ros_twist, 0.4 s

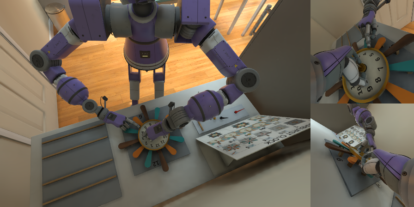R 356 -85 18, 22 48 -85, 35 77 52, 0, tips 33 78 95, 29 110 121, 5 40 64, -10 37 58. L 403 49 36, -1 0 -100, -31 95 1, 20, tips 17 -22 107, 17 -72 107, 6 -43 74, -10 -40 66. Base. Camera 625 34 785, -48 3 -88, 0 100 3

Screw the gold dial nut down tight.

right_twist: {linear: {x: 0.000, y: 0.000, z: 0.000}, angular: {x: 0.00, y: 0.00, z: 0.00}}
right_gripper: {position: 0.000}
right_thumb: {thumb_x: 0.000, thumb_y: 0.000, thumb_z: 0.000}
right_index: {index_x: 0.000, index_y: 0.000, index_z: 0.000}
right_middle: {middle_x: 0.000, middle_y: 0.000, middle_z: 0.000}
right_ring: {ring_x: 0.000, ring_y: 0.000, ring_z: 0.000}
left_twist: {linear: {x: -0.001, y: 0.004, z: 0.001}, angular: {x: 0.00, y: -0.02, z: 1.84}}
left_gripper: {position: 0.020}
left_thumb: {thumb_x: 0.000, thumb_y: 0.000, thumb_z: 0.000}
left_index: {index_x: 0.000, index_y: 0.000, index_z: 0.000}
left_middle: {middle_x: 0.000, middle_y: 0.000, middle_z: 0.000}
left_ring: {ring_x: 0.000, ring_y: 0.000, ring_z: 0.000}
cmd_vel: {linear: {x: 0.000, y: 0.000}, angular: {z: 0.000}}
